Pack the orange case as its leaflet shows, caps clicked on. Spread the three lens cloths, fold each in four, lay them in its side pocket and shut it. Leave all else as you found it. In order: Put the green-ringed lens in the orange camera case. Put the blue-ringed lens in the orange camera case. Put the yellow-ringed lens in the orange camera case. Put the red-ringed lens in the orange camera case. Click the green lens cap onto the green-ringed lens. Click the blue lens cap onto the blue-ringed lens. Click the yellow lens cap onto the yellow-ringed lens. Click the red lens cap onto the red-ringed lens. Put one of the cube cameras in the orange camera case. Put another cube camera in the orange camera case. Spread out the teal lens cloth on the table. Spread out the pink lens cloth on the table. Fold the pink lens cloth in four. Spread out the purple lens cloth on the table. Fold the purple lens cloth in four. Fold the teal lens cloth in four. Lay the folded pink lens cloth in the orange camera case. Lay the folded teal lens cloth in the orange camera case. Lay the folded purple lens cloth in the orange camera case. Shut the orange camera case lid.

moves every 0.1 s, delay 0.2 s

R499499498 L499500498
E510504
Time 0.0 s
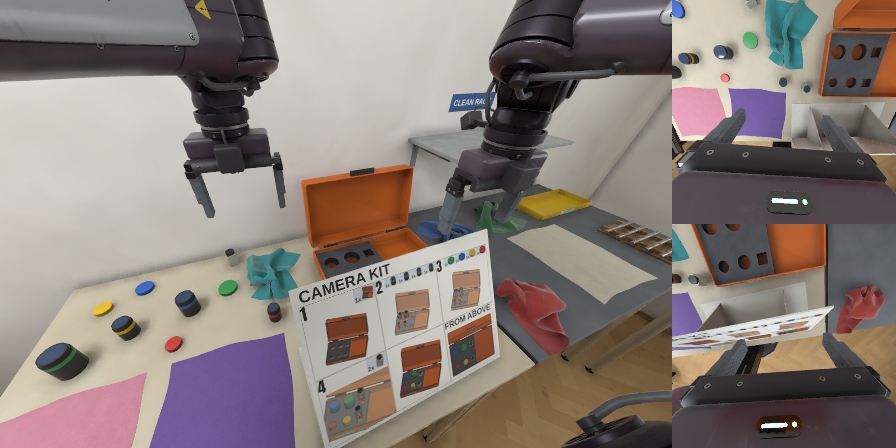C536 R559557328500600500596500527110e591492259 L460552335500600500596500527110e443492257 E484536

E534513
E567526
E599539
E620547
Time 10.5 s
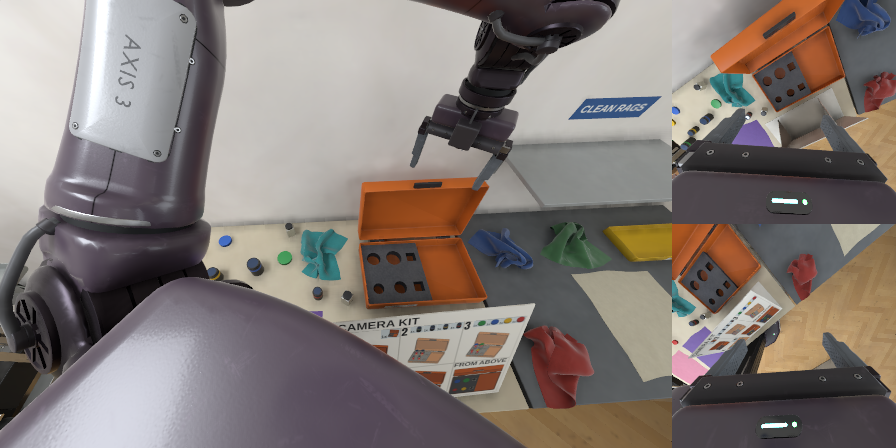C555 R614550255500600500585500448110e585485185 L551574333500600500585500448110e477495311 E532554

L492520499500501500500
L489527499
L487533499500501499500e492520522
L487536498500501499500
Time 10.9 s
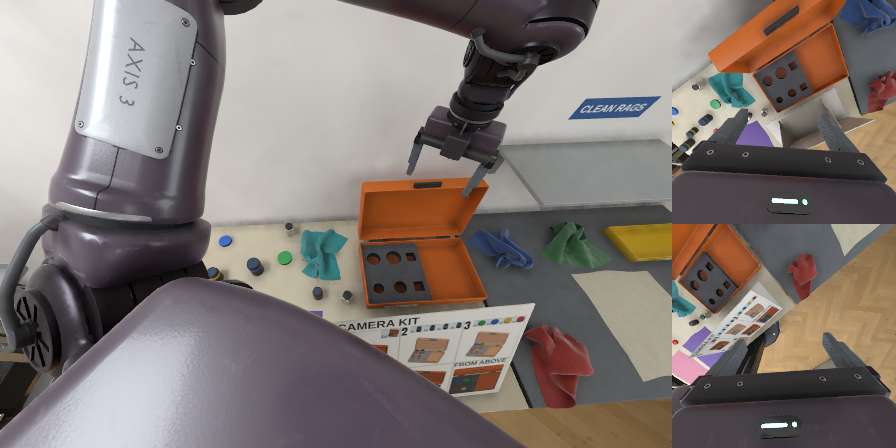C555 R614550255500600500585500448110e585485185 L549581333499600500585501447088e474498316 E532554

L486536499500501500500
L486536498500502500500e495523518
L486536498e494526518
L486536499500501500500e495522514
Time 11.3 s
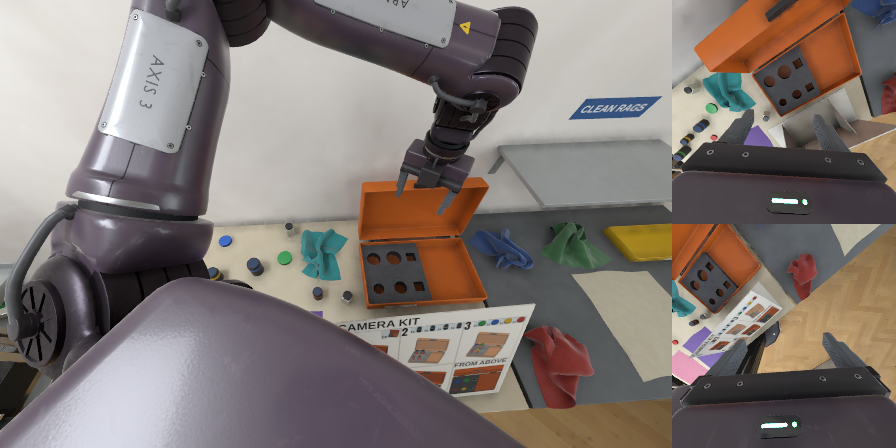C555 R614550255500600500585500448110e585485185 L543597332500600500584500445085e471507325 E532554

L487536499e496523514
L487536498500501499500e495527515
L487536498e495525512
L486536498500502500500e496528511
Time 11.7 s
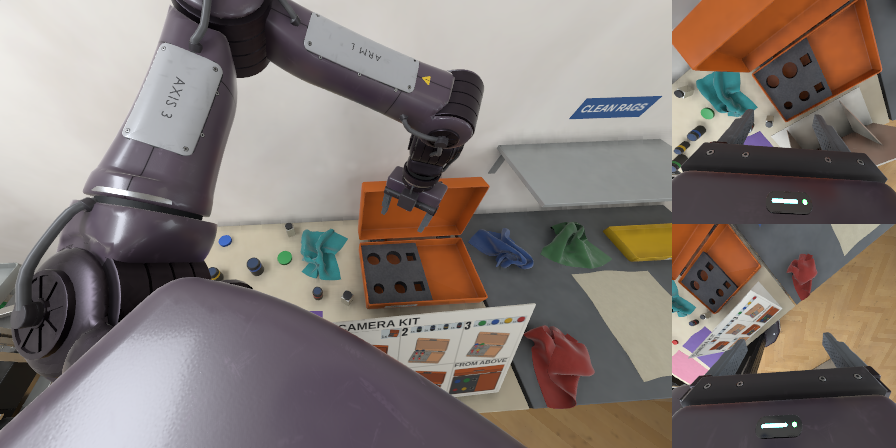C555 R614550255500600500585500448110e585485185 L538614332500600500583500444085e468518332 E532554

L486535499e497528510
L489529499e497521507
L491522499e499514504
L494515499500501499500
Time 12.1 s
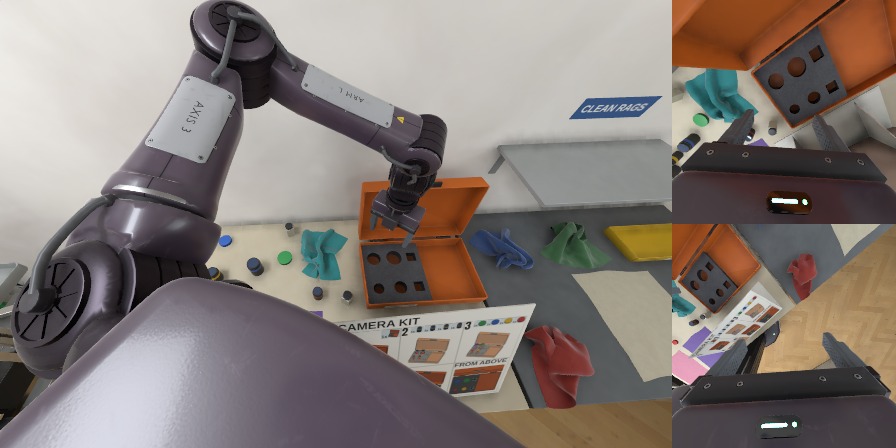C555 R614550255500600500585500448110e585485185 L533630331500600500582500442085e466529336 E532554

L496509499
hold
hold
hold
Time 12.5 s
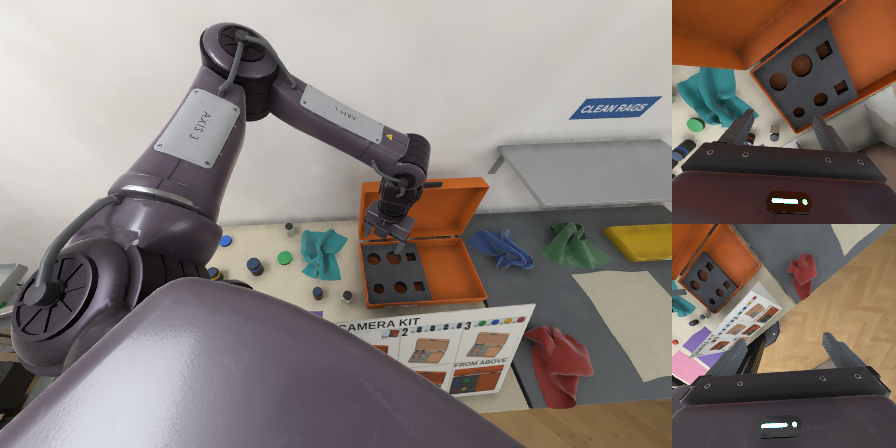C555 R614550255500600500585500448110e585485185 L531636331500600500581499442085e465532336 E532554

hold
hold
L498499499
hold
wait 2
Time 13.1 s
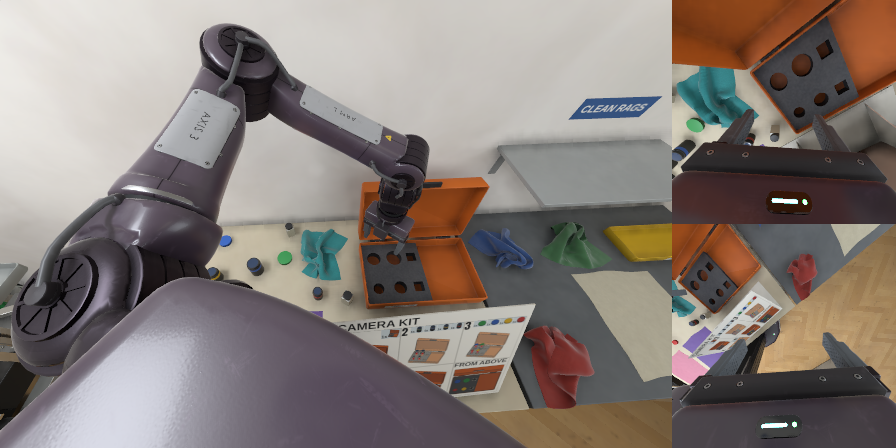C555 R614550255500600500585500448110e585485185 L531636331501600500581499442085e465531336 E532554

L495500499
L490501499
L483504498500501500500e487506503
L476506497500502500500e481511504
L467508497501502500500e472511504
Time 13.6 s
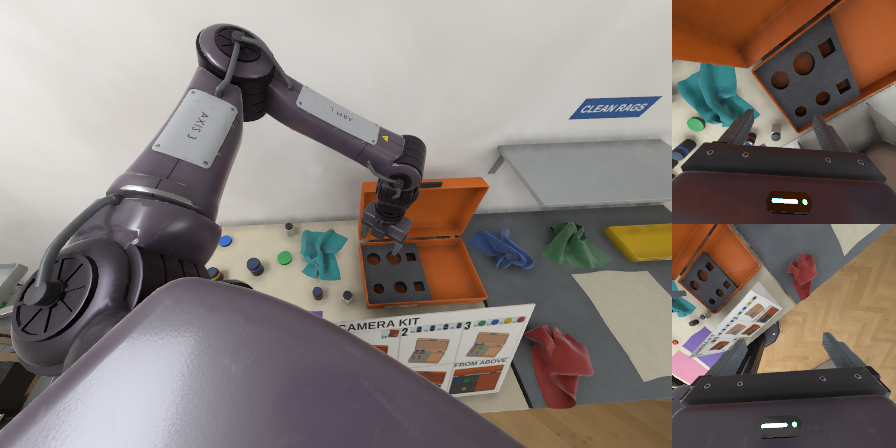C555 R614550255500600500585500448110e584485185 L528637331500600500581499441085e461532337 E532554

L460510497501502500500e468507502
L457511496500503500500e465511500
L458511496500503500500e462515498
L457512496500503501500
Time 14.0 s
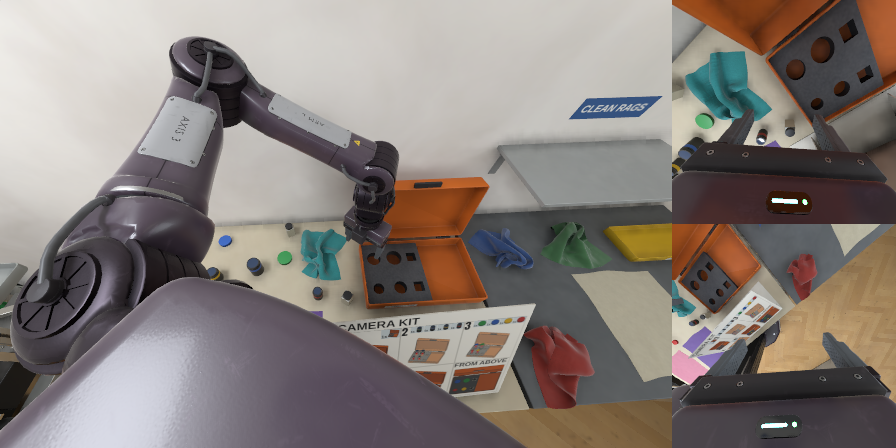C555 R614550255500600500585500448110e585485185 L513641330500600500579500439085e446537338 E532554

L458511496e459514493
L458509496500502500500e456515489
L457508497500503500500
L458507497
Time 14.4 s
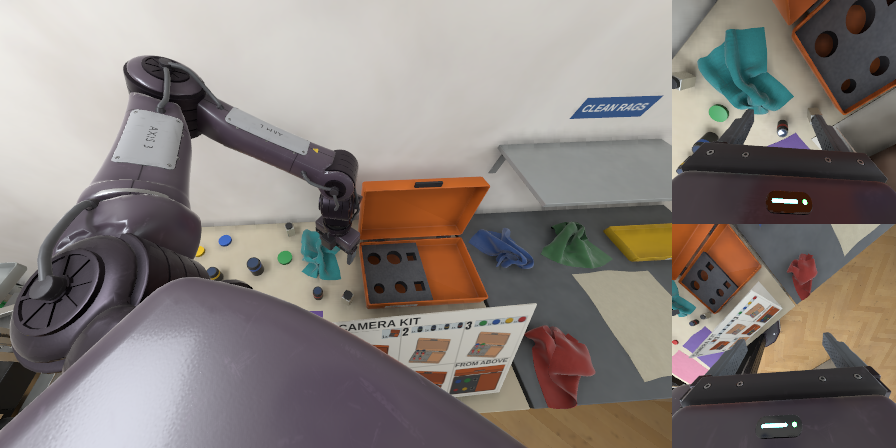C555 R614550255500600500585500448110e585485185 L495645328500600500577500436085e427543335 E532554

L458506497
L458503498e457510473
L457502498
L457501498
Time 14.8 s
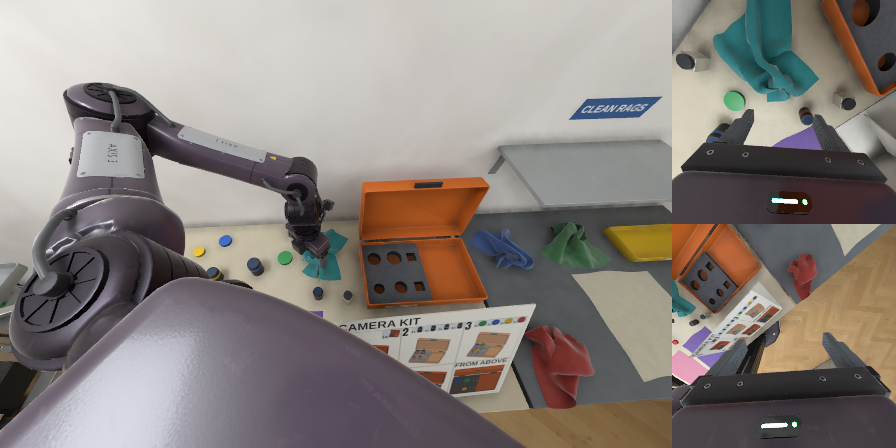C555 R614550255500600500585500448110e585485185 L476649327500600500575500434085e408547324 E532554

L457501498
L457501499
L457501499
L457501498e478502459
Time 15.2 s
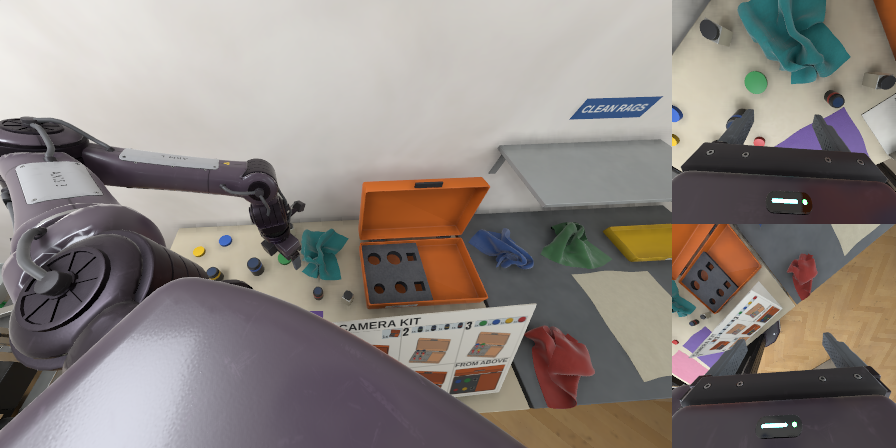C555 R615550256500600500585500448110e585485185 L457650327500600500575500434085e391550306 E532554

L457501498
L457501498
L458502497
L459502494
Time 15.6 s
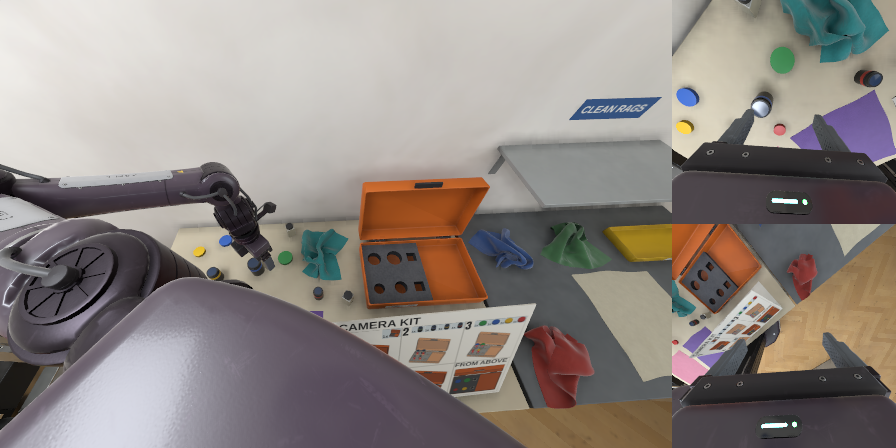C555 R615550256500600500585500448110e586485186 L438651327500600500575500434085e382551287 E532554

L459501493e493500463
L459502490
L459502488
L459502487
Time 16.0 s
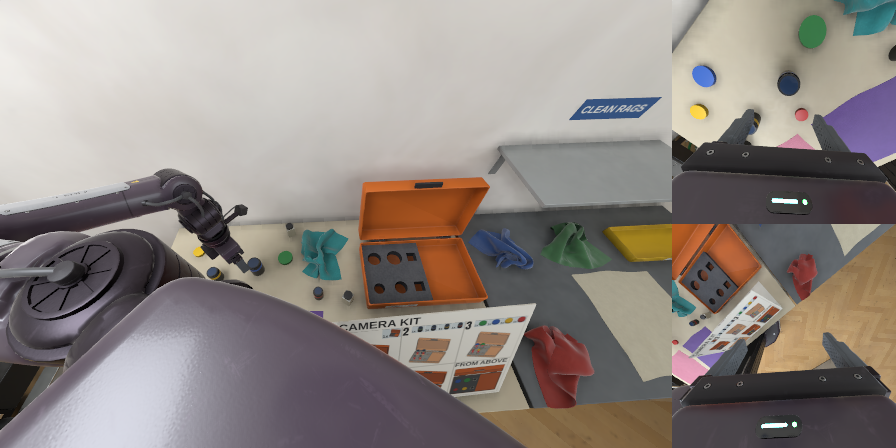C555 R615550256500600500585500448110e586485186 L419651325500600500575500434085e378550270 E532554

L460502487e500495472
L460503486e501496475
L460503485e502495478
L460503485e502494482
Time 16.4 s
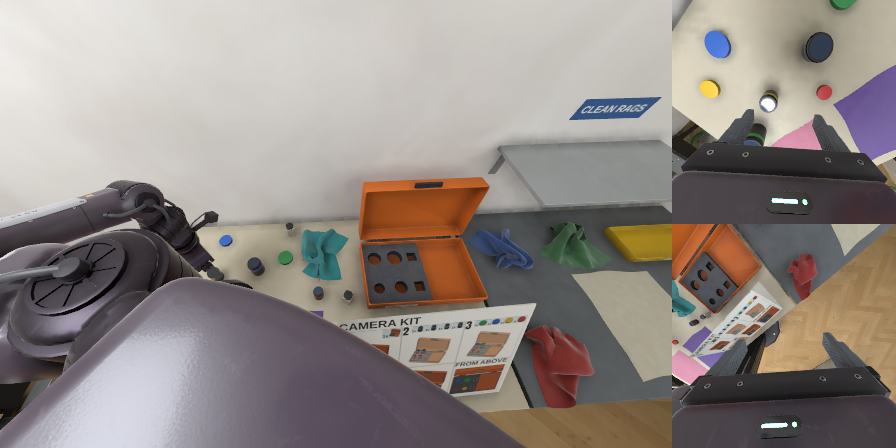C555 R615550256500600500585500448110e586485186 L401653319500600500575500434085e379548257 E532554

L461502486e503496484
L467502488
L475501490
L483500494
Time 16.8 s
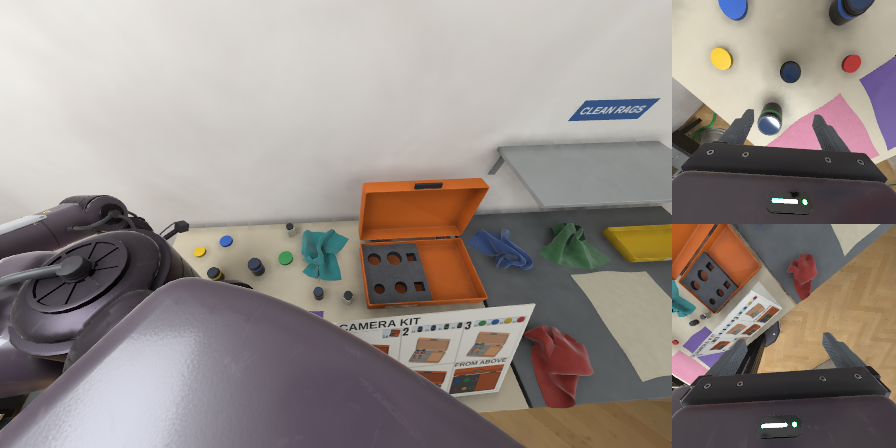C555 R615549256500600500585500448110e585485187 L384653314500600500575500434085e380545250 E532554

L490500495
L496499497
hold
hold
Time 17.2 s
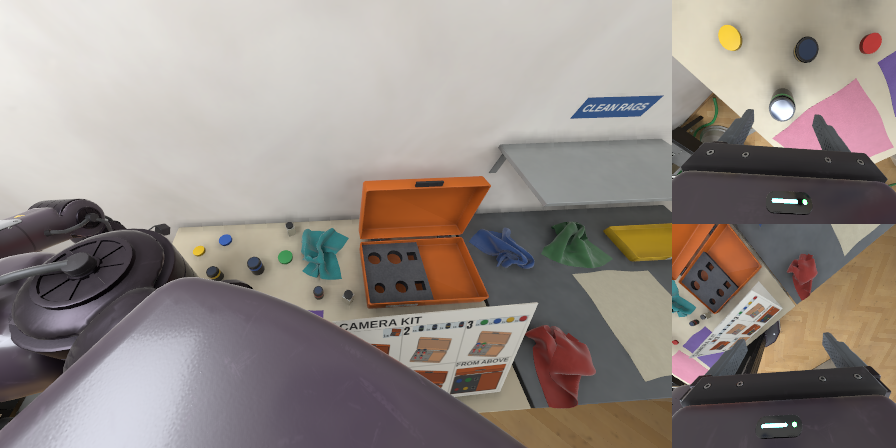C555 R615549256500600500585500448110e585485187 L377654311500600500575500434085e380544249 E532554

hold
hold
L502500498
hold
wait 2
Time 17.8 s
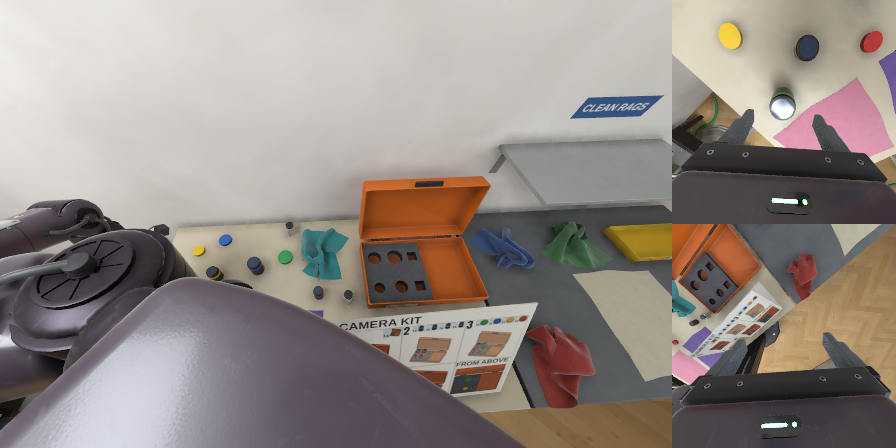C555 R615549256500600500585500448110e585485187 L377654311500600500575500434085e380544249 E532554

L500501499500500500490
L500504499
L499507499
L499510499
L499515499
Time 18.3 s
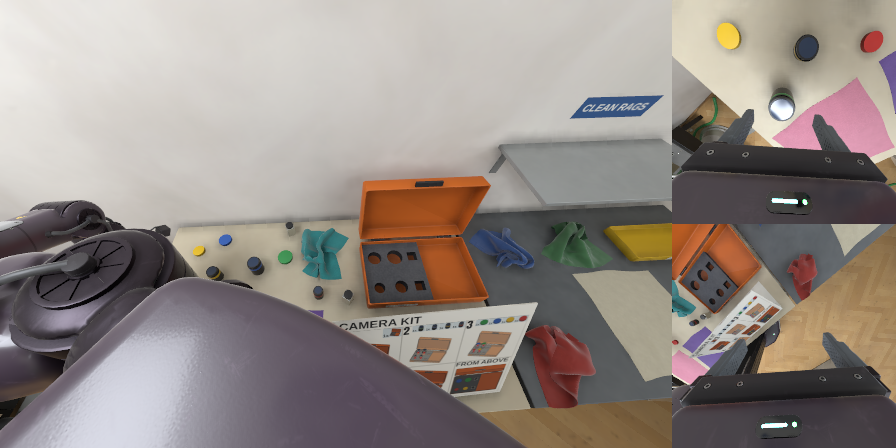C555 R615549256500600500585500448110e585485187 L377655311500600500575500434083e380544250 E532554

L499519499
L499520499
L498519499
L498516499e499509506
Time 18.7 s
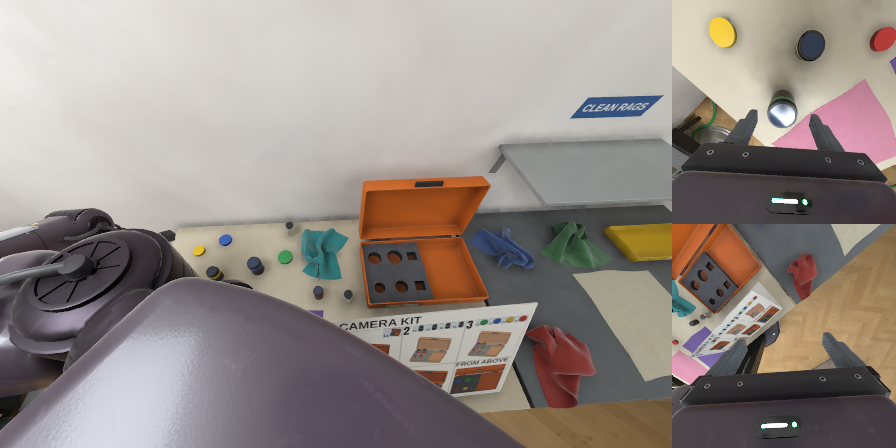C555 R615549256500600500585500448110e585485187 L377663311500600500575500434075e379547254 E532554

L499512498e500508503
L500508498e500506503
L500504499
hold
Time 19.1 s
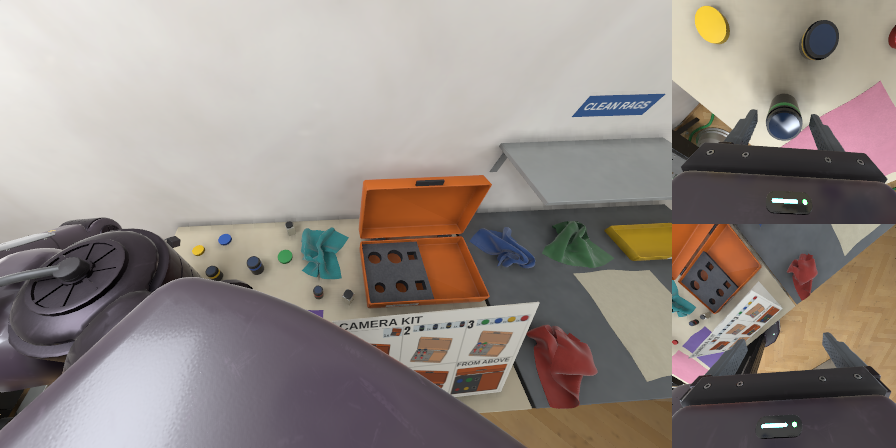C555 R615548256500600500585500448110e585484187 L376669311500600500575500434075e379550256 E532554

L501500499
L501499499500500500463
hold
hold
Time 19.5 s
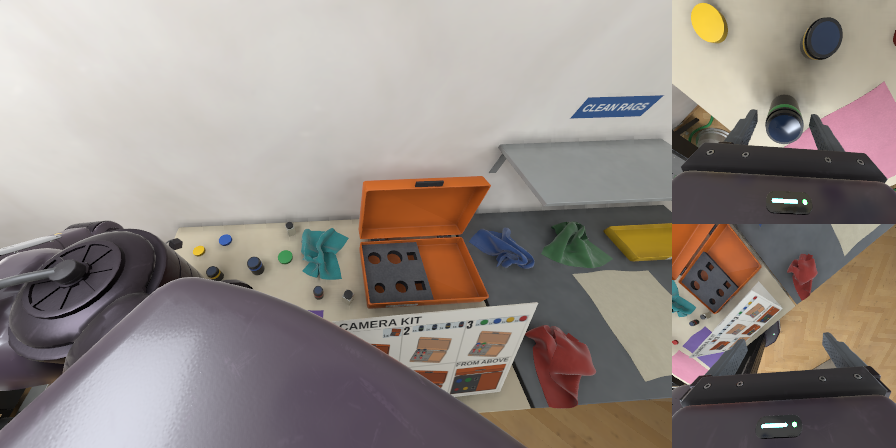C555 R615549256500600500585500448110e585485187 L376671311500600500575500434075e379551256 E532554

hold
hold
hold
hold
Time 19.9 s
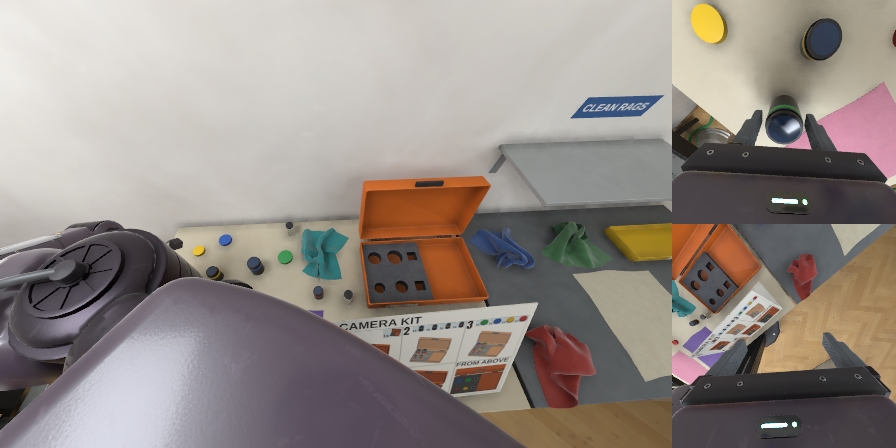C555 R615549256500600500585500448110e585485187 L376670311500600500575500434048e379551256 E532554

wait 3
L500496499
L500491499
L500482499
L501473498
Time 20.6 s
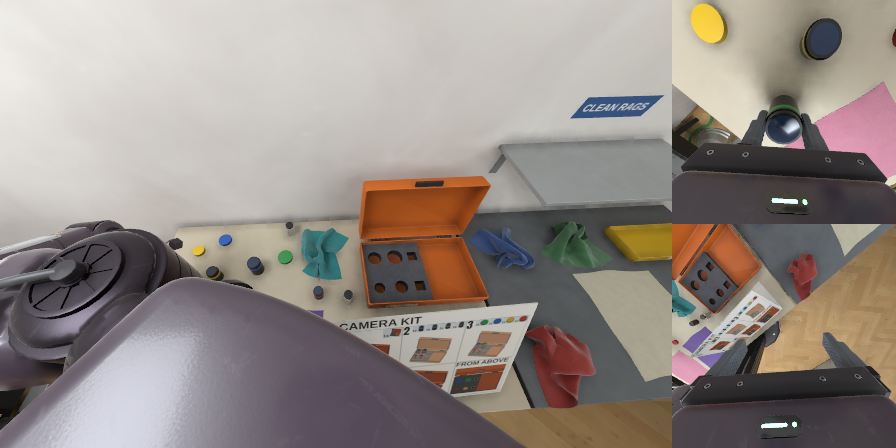C555 R615549256500600500585500448110e585485187 L376670311500600500575500434047e379550256 E532554

L503465498
L505461499e503486486
L511465502e503492487
L518473505e501493494
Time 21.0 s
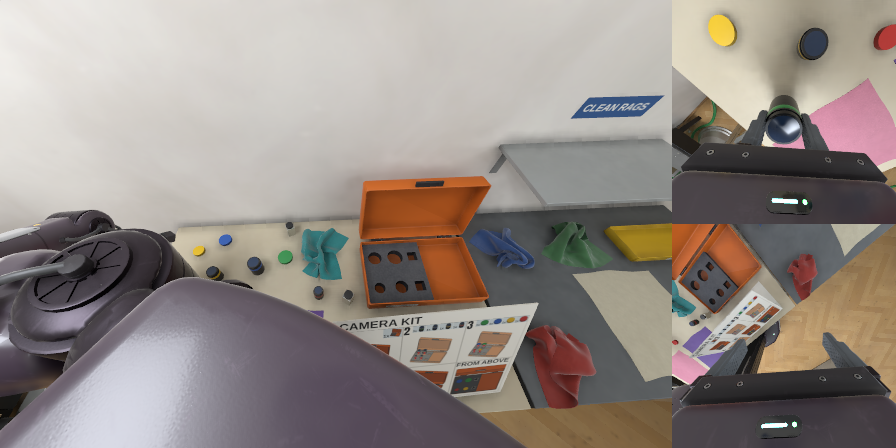C555 R615549256500600500585500448110e585485186 L377657311500600500575500434047e380544250 E532554

Re500498500 L527482508500501500500e500497502
L534490510
L539495511
L542496513
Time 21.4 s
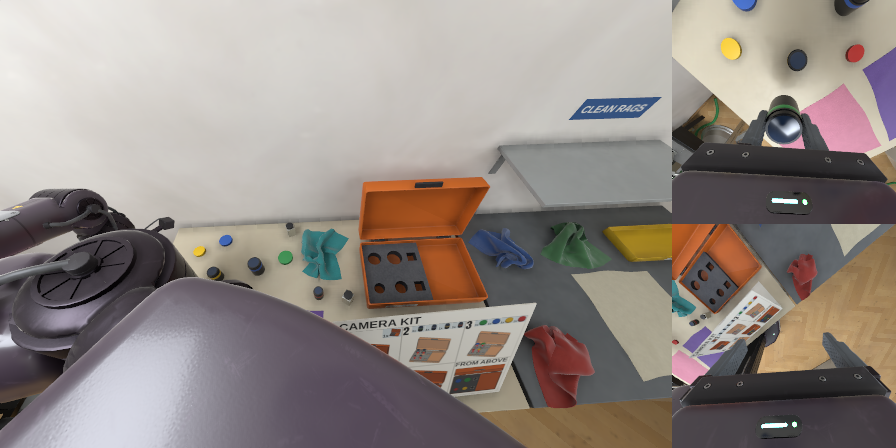C555 R615549256500600500585500448110e585485187 L386647314500600500575500433047e380543251 E532554

L542498513
L542498512e497509524
L542498511e498511529
L543497512e500509534
